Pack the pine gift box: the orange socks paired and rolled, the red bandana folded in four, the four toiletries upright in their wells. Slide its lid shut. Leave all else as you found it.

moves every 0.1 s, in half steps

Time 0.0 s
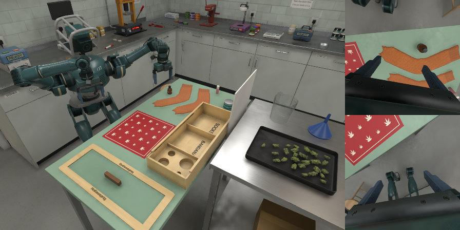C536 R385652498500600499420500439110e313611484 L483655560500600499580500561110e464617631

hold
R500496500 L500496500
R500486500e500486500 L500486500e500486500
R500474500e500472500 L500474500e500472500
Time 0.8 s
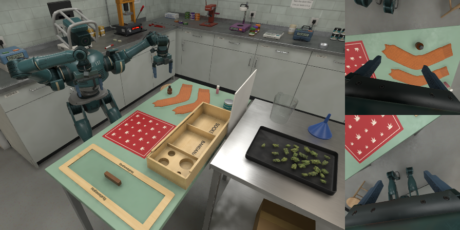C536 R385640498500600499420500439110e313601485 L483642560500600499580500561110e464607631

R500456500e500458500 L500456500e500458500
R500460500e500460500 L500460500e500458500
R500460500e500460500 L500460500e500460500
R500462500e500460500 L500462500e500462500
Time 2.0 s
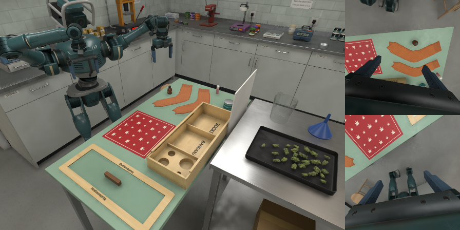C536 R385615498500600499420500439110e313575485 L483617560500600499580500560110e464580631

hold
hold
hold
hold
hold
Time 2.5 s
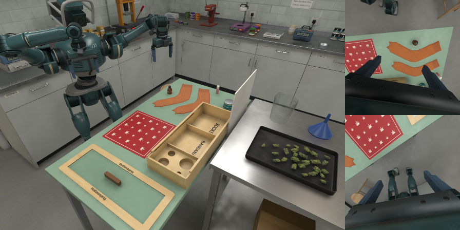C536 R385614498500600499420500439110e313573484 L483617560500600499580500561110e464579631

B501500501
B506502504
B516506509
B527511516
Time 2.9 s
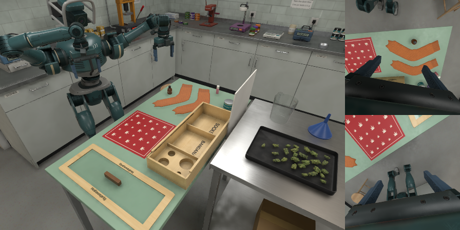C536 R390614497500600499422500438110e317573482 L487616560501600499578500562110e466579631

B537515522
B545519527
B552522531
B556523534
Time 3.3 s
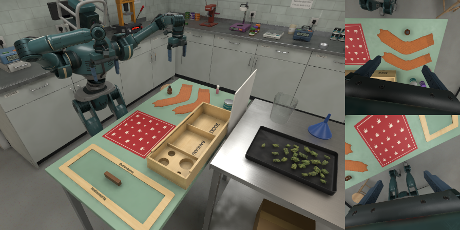C536 R418614490500600499427500431110e344573470 L509616562501600499573500569110e481579631

B559524536
B560525536
B559525536
B556524534
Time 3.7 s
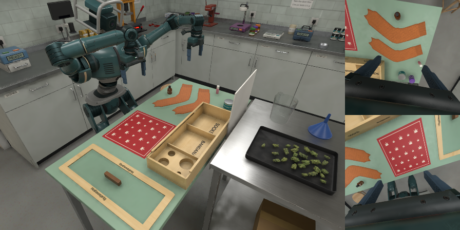C536 R454614485500600499435499424110e382573458 L537617567500600499565500576110e501579632

B551522531
B545518527
B537515522
B527511517
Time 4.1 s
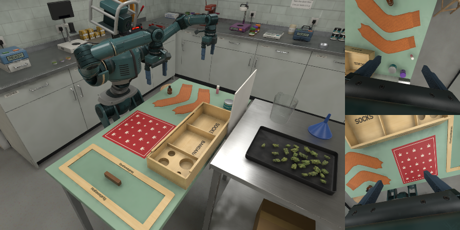C536 R480614484500600499441499419110e413573451 L556617572500600499559501581110e516579634

B517507511
hold
hold
hold
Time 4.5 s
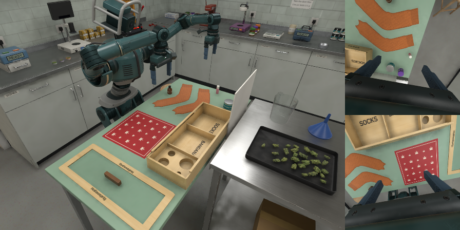C536 R483614485500600499442500418110e420573450 L558617573500600499558500582110e519579635

hold
hold
hold
L502500498500502498500
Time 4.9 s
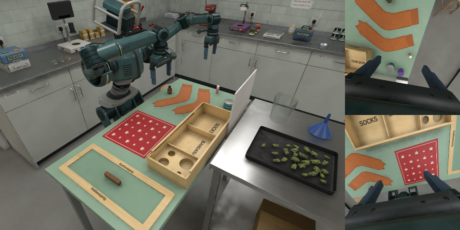C536 R483614485500600499442500418110e419573450 L558617573501600499558500582110e519579635

L506502491497506495500
L512504481492512491500
L519506472487520486500
L523504463484526481500
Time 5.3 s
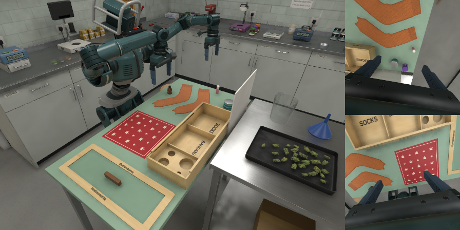C536 R484614485500600499442500418110e419573450 L561618568509599492567500574110e520580635

L527502454483534475500e501504504
L531498443479540468500e501504504
L533490434478546462500e501510506
L532482428477552456500e504514507
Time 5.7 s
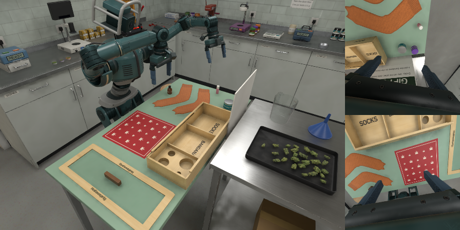C536 R483614485500600499442500418110e419573450 L569616555528592472586489550110e520581636

L527472421475556448500e504514507
L519460414476560442500e502514510
L509448412476562435500e504518509
L501440416477562429500e504518509
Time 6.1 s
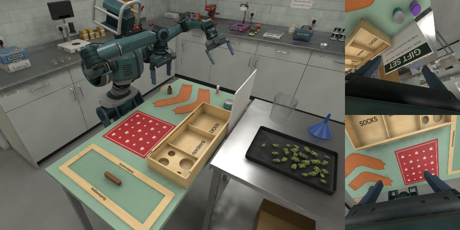C536 R484614485500600499442500418110e419573450 L572607537545568442587454514110e521584637

L493434424476558425500e503520514
L484432434476554423500e501522516
L486438452478546423500e500524518
L494456473481536426500e500528520
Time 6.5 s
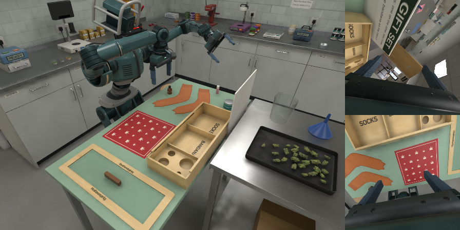C536 R483614485500600499442500418110e419573450 L570593524547530417549413497110e521588640

L500478492482530432500e499532523
L497500505485528438500e495534527
L490516512488526443500
L480528514492526451500
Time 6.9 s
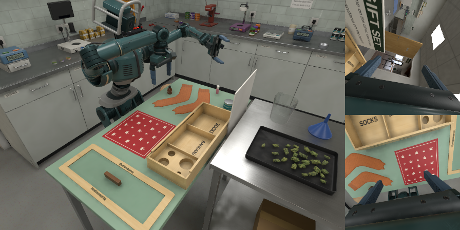C536 R484614485500600499442500418110e419573450 L569594526536502407505400499110e521596645

L473540516497526456500e492526522
L465544517500526461500
L460550516501526467500
L460544516501524473500
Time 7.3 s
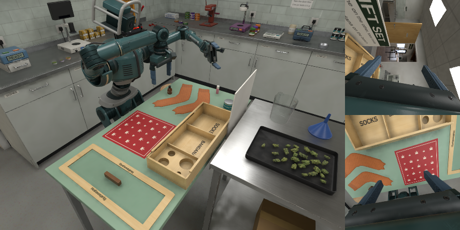C536 R484614485500600499442500418110e419573450 L561604529518495402477403501110e519601650

L462542516502520479500
L468534513503516483500
L477526509502512489500
L487516505501508494500
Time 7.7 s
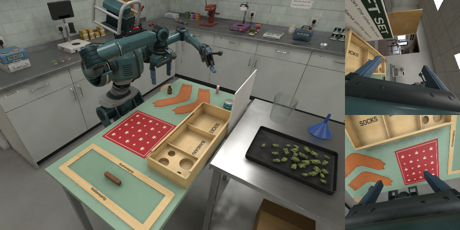C536 R483614485500600499442500418110e419573450 L555611532506495400466406503110e517604652

L494506501502504498500
hold
hold
hold
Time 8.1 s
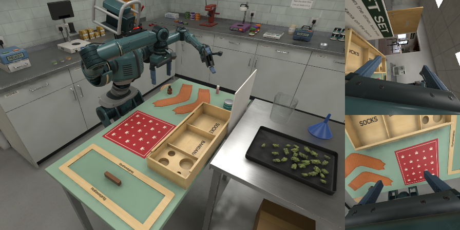C536 R483614485500600499442500418110e419573450 L554611532505496400466406502110e517604652

R503508505500502500500 L492502500500506488500
R506516511500504500500 L480504500501512473500e502512500
R511526516500506500500 L465508501503518454500e502516500
R517534523500508500500 L453512501502526438500e502514502
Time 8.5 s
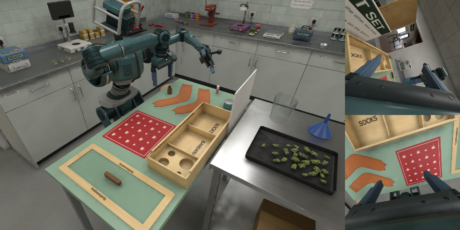C536 R485618487500600499439499420110e421574450 L549613532494498400443418506110e517606652

R523544530500512500500 L442522506503534424500e504508497
R526554536500514500500 L439536511503538418500
R528560539500516500500 L442546518505542415500
R529562541502516500500 L450556525507544415500
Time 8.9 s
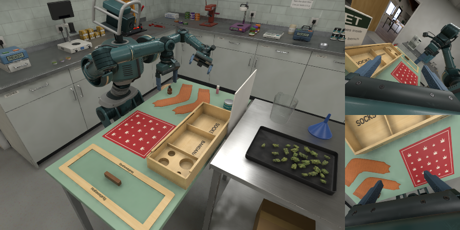C536 R491630495500600499431499428110e429576453 L536621534468515406410465525110e518607652

R529564541502516500500 L462566532509548416500
R531562541500516500500e544512524 L471574539512550418500
R531562541500516500500 L483580548514552420500
R531562543500516500500 L497584556516554421500
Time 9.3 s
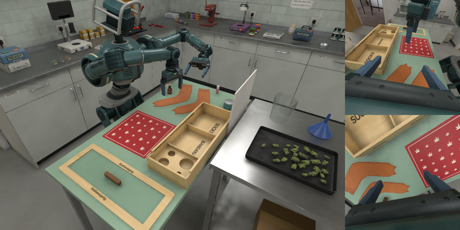C536 R498644505499600499423499437110e439580458 L531638544455549425420517558110e519605650

R529564541500518500500 L515584564521554424500
R531562541500518498500 L529582574525556425500
R531562541502516498500 L546576583530558428500
R529562541502514500500 L561566589537558431500
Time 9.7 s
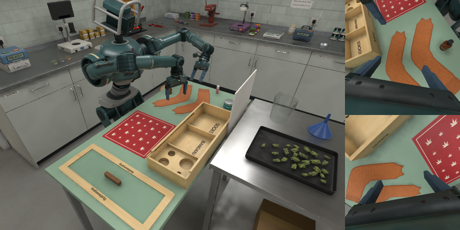C536 R504658514500600500415500447110e449586465 L538655560467584457468533589110e520604649

R528560539500514500500 L577552598544556434500
R526554538500514498500e536522537 L586542601547554439500
R521546532500512498500 L577544584541544453500
R517536525500510500500 L558552562532530467500
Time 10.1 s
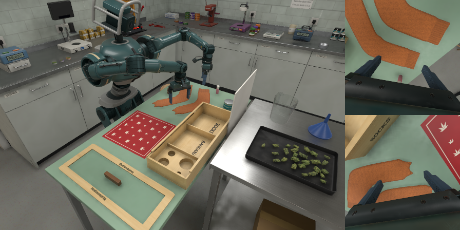C536 R509669521500600499410499456110e457591473 L554665580495600494511506599110e520603648

R513526516502508500500 L531550532519514482500
R508516511 L510540510507504493500
R503508505500502498500 L500522500
L498508500
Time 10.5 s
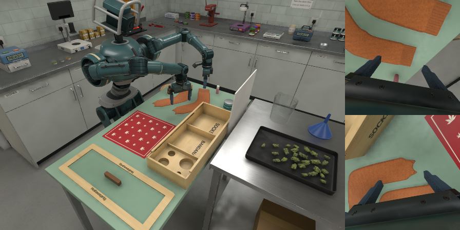C536 R511672523500600500409500459110e459594475 L557672583500600500515500599110e521604647

R500500500500500500500
hold
R500498500500500500460 L500500498500500500460
R500498500500500500460 L500500500500500500460
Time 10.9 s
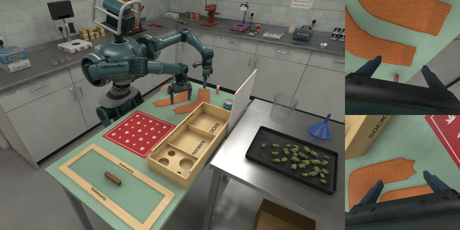C536 R511672523500600500409500459103e459594475 L557672583500600500515500599104e521605648

R500500500500500500460 L500500500500500500460
R500500500500500500460 L500500500500500500460
R500500500500500500460 L500500500500500500460
R500500500500500500465 L500500500500500500464
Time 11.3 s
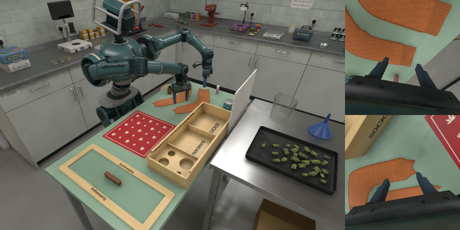C536 R511672523500600500409500459067e459594475 L557672583500600500515500599068e521605648

hold
hold
hold
hold
R500502500 L500502500
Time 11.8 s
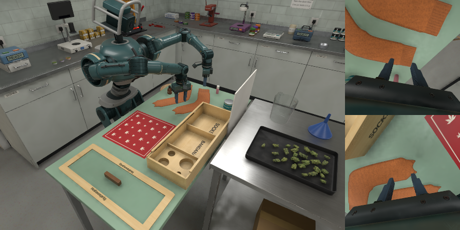C536 R511672523500600500409500459046e459594475 L557672583500600500515500599045e521605648

R502514498 L500512498
R502528498 L502526498
R504544499 L502544498e505520497
R506556499 L502554498e507526494
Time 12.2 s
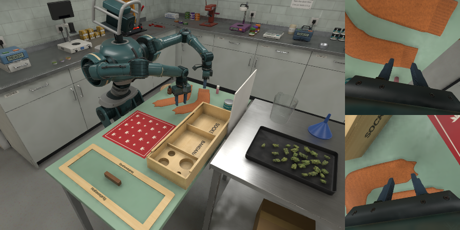C536 R511678523500600500409500459046e460597476 L557678582500600500515500599045e522607647

R504556499498500500500 L500554500
R500548500 L500546498
R500536498 L500536500
R500528500 L500526500
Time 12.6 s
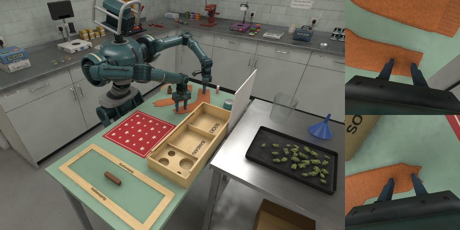C536 R512688523500600499409499459046e462603477 L557688582500600500515500599045e523610645

R500516500 L500514500
hold
hold
R509512504500498502490 L498510490500500502490
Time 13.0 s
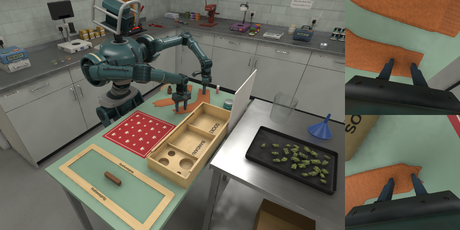C536 R512688523500600499409500459046e462603477 L557688582501600500515500599045e524610645

R518508509500500502490 L496508482500500502490
R518506509500500500490 L496506480500500502490
R514506507500500500490 L497506484500500502490
R509506504500500500490 L498506490500500500490
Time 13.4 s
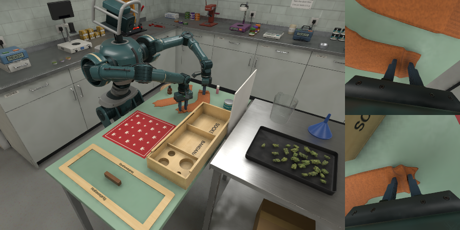C536 R515688524500600499409500458026e463605480 L556688578500600500515500599027e525610642

R504506501500500502490 L499506496500500500490
R502506502500500502490 L500506498500500500490
R500506500500500500492 L500506500500500502491
R498504500500500500493 L500504502500500502492
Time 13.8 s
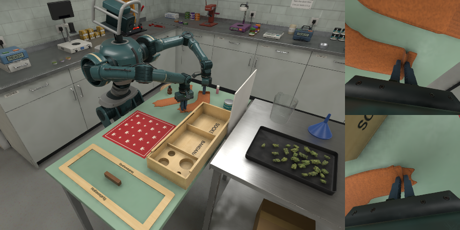C536 R516688525500600499409500459007e464605480 L556688578500600500515500599007e525609642

R498498498 L500500502
R500488500 L500488502500500500495
R500478500 L500478500
R500482500 L500482500
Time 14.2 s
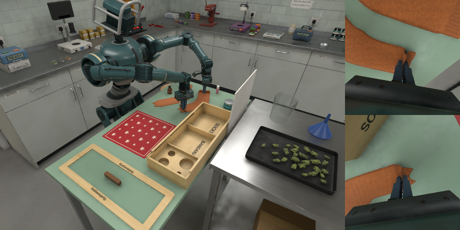C536 R516686524500600499409499459004e463604480 L556686578500600500515500599004e525609643

hold
L500500500
hold
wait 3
L498500500
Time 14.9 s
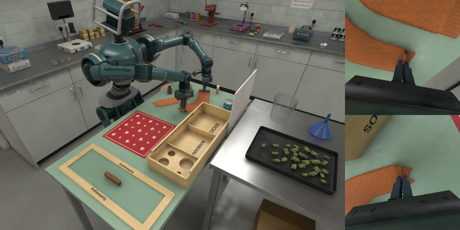C536 R516685524500600499409499459004e463603480 L556685578500600500515500599004e525609643

hold
hold
hold
R500480500 L500482500
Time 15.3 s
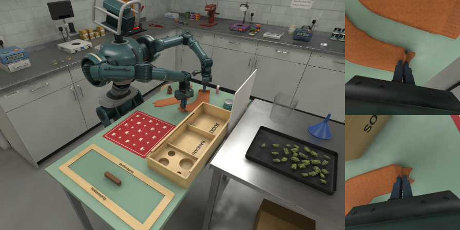C536 R516685524500600499409499459004e463603480 L556685578500600500515500599004e525609643

R500460500 L502462500502500500500
R498440500 L500440500
R491430504499500504500e491456504 L497430505504500499500e495478505
R470432514495502515500 L479432519516502497500
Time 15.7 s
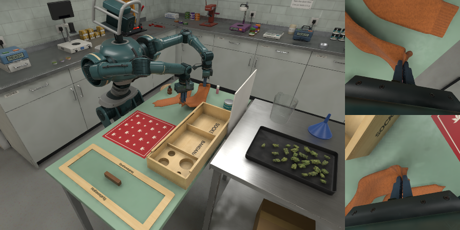C536 R514671525497600498409497459004e461596479 L555671579501600502515498599004e523606644

R451444529489504527500 L459444531528504496500
R436470536488504529500 L447470541532504496500
R430498539489504527500 L442496547529504494500
R436522536493502516500 L446522544518504496500
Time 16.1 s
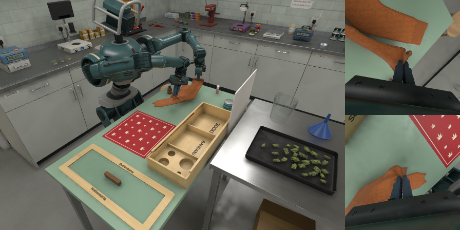C536 R500667533478597491410476463004e463592486 L544667587505597523518476596004e522604646

R443536530497502507500 L453538538508502500500
R446544527 L456544536
R450544527 L456546534
R454544526e506508509 L459544527
